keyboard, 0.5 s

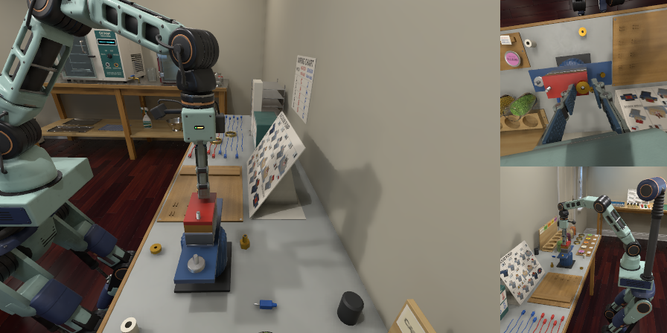R -99 291 454, 0 100 -1, -19 1 98, 37. Base. Camera 514, 2 47 88, 100 -3 0

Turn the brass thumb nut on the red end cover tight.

> q48
